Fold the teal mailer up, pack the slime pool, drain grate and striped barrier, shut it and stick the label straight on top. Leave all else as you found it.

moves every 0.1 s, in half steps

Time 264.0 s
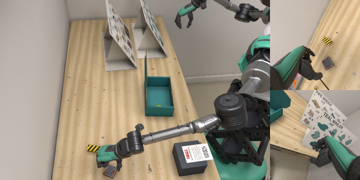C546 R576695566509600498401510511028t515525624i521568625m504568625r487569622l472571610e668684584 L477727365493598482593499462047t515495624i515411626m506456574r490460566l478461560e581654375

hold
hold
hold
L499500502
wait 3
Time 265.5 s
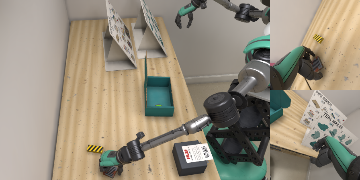C546 R576695566509600498401510511028t515525624i521568625m504568625r487569622l472571610e668684584 L478745369492598483591500459047t515495624i515411626m506456574r490460566l478461560e576659380

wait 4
L501500498
hold
hold
hold
Lt500495500i500503500
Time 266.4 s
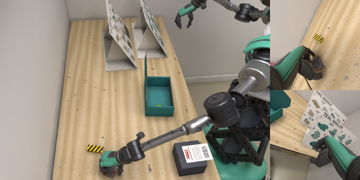C546 R576695566509600498401510511028t515525624i521568625m504568625r487569622l472571610e668684584 L478745369492598483591500459047t515495624i515411626m506456574r490460566l478461560e576659380

hold
Lt500495500i500503500
Lt500496500i500504500
Lt500496500
Lt500496500i500504500
Lt500497500i500504500
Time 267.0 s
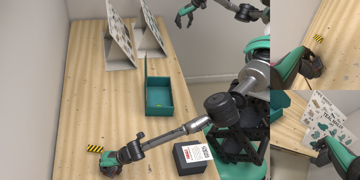C546 R576695566509600498401510511028t515525624i521568625m504568625r487569622l472571610e668684584 L478745369492598483591500459035t515487624i514417626m506456574r490460566l478461560e576659380

Lt500497500i501504500
Lt500497500i500505500
Lt500497500
Lt500497500i500505500
Lt500497500i500505500
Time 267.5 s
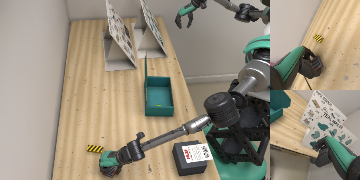C546 R576695566509600498401510511028t515525624i521568625m504568625r487569622l472571610e668684584 L478745369492598483591500459030t515483624i514420626m506456574r490460566l478461560e576659380

Lt501496500i501505500
Lt501500500i501501500
Lt500496499i501506499m500500499r500500499l501500499
L500502500t500490498i501512498m500500497r500500497l501500498
Lt501486498i502516498l501500497
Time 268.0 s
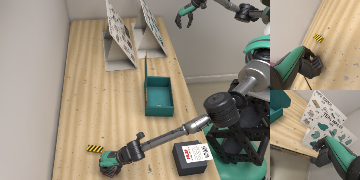C546 R576695566509600498401510511028t515525624i521568625m504568625r487569622l472571610e668684584 L478745369492598483591500459027t515482624i515423625m506456572r490460564l479461558e576659380

Li502514498m500500497r500500497
Lt501486498i502515498m500500497r500500497l501500497
Lm500500497r500500497
Lm500500497r500500497l500500498
Lm500500497r500500497l500500498
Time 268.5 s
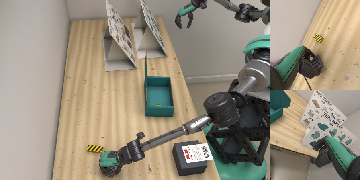C546 R576695566509600498401510511028t515525624i521568625m504568625r487569622l472571610e668684584 L478745369492598483591501459027t515481624i515423625m506456568r491460560l479461555e576659380

hold
Lm500500497r500499498l500499498
hold
hold
Lm500499498r499499499l500499499
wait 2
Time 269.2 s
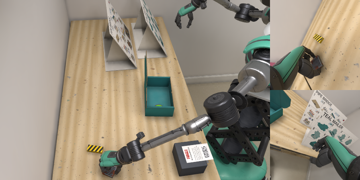C546 R576695566509600498401510511028t515525624i521568625m504568625r487569622l472571610e668684584 L478745369492598483591501459027t515481624i515423625m506455563r490459557l478459552e576659380

L500472500r500499499l500499499
L503444502
L515430511502498501500
L535436524502496501500
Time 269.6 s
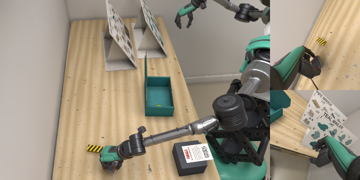C546 R576695566510600498401510511028t515525624i521568625m504568625r487569622l472571610e668684584 L480734370492598484592501460027t515481624i515424625m506455563r490458556l478458551e581656375

L557450541500492500500
L576464556500490500500
L584470563500488500500
L586470564500488500500
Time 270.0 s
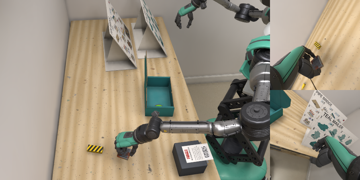C546 R576695566510600498401510511028t515525624i521568625m504568625r487569622l472571610e668684584 L496726381493598483594501467027t515481624i515424625m506455563r490458556l478458551e598653364

L587470562500488500500
L588472563501488498500e565494479
L587474565501488498500e560498483
L587476565501488498500e552498488
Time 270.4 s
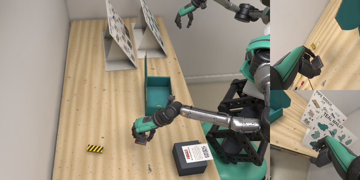C546 R576695566510600498401510511028t515525624i521568625m504568625r487569622l472571610e668684584 L514720394493598482597502475027t515481624i515424625m506455563r490458556l478458551e612651359

L586476567499488497500e541496493
L583478572500488496500e531498494
L571482581502490497500e510502499
L561488592501490498500e482508504
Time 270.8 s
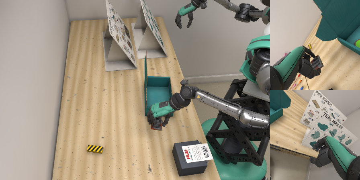C546 R576695566509600498401510511028t515525624i521568625m504568625r487569622l472571610e668684584 L530716410495598482599501483027t515481624i515424625m506455563r490458556l478458551e619650358

L550494599499492497500
L541496603499492497500
L537500606499492497500
L536498607501492498500
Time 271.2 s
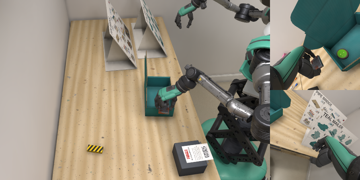C546 R576695566509600498401510511028t515525624i521568625m504568625r487569622l472571610e668684584 L539715431497598481599501489027t515481624i515424625m506455563r490458556l478458551e605652361

L532498607501490498500
L526500609500492500500
L516502610500494500500
L506502611500496500500
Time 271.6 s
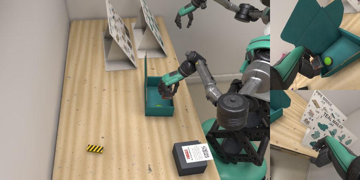C546 R576695566510600499401510511028t515525624i521568625m504568625r487569622l472571610e668684584 L543715453498598481600501495027t515481624i515424625m506455563r490458556l478458551e582653374

L497504611501496498500e400502609
L494506609501496498500
L494504597
L497504583500498500500
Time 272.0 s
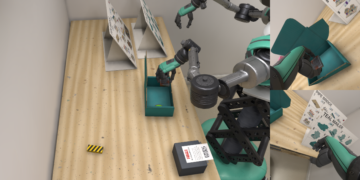C546 R576695566510600498401510511028t515525624i521568625m504568625r487569622l472571610e668684584 L542716475500598481600500497027t515481624i515424625m506455563r490458556l478458551e564654396

L499504559
L497502537
L499500518
L501498507t502486497r500499499
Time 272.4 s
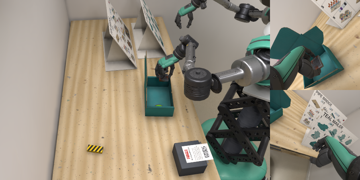C546 R576695566509600498401510511028t515525624i521568625m504568625r487569622l472571610e668684584 L542716482500598481600500498027t515481624i515424625m506455563r490458556l478458551e559655406

hold
hold
hold
L485520498
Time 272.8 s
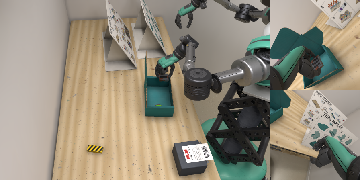C546 R576695566509600498401510511028t515525624i521568625m504568625r487569622l472571610e668684584 L542717482499598481600500498027t516481624i515424625m506455563r490457556l478458551e559655406

L473542499
L474560497500498500500
L482566499e498518512
L492574498e498522515
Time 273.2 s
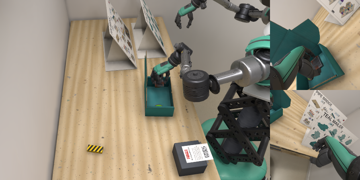C546 R576695566510600498401510511028t515525624i521568625m504568625r487569622l472571610e668684584 L537729482500598481600500499027t516481624i515424625m506455563r490457556l478458551e559659407

L498572499e498522515
L503560499
L503546499
L500534500
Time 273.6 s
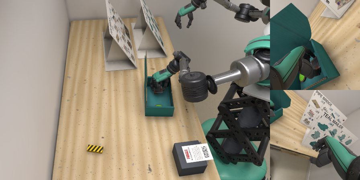C546 R576695566510600498401510511028t515525624i521568625m504568625r487569622l472571610e668684584 L537741482500598481600500499027t516481624i515424625m506455563r490457556l478458551e559663410

L500526500
L500514500
hold
hold
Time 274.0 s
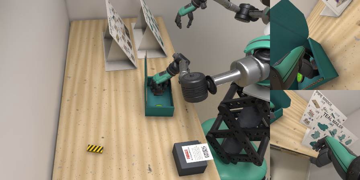C546 R576695566509600498401510511028t515525624i521568625m504568625r487569622l472571610e668684584 L537744482499598481600500499027t516481624i515424625m506455563r490457556l478458551e559664411

hold
Lt500489498i501511498
L500500500t500496500i500504500
Lt500501500i500499500
Lt500501500i500499500
Lt500502500i500498500
L500494500t500502500i500498500
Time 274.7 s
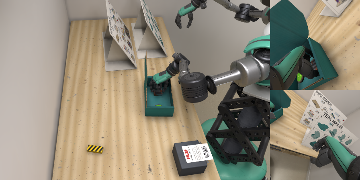C546 R576695566510600498401510511028t515525624i521568625m504568625r487569622l472571610e668684584 L537744482500598481600500499030t516484624i515421625m506455563r490457556l478458551e559664411

L500458500t500506500i500494500m500500502r500501502l500501501
L500420500t500507500m500501506
L503398499t500505500r500501505l500501504e501460482
L511398497i500499500m500500506r500501504
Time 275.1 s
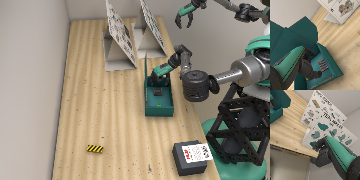C546 R576695566509600498401510511028t515525624i521568625m504568625r487569622l472571610e668684584 L537728482499598482600500499039t515490624i515416625m506456568r490459559l478460553e559660408

L527410485m500500506r500501507l501501506
L540428465
L533456433497500501500r500501504l501501504
L517480404496500500500m500500501
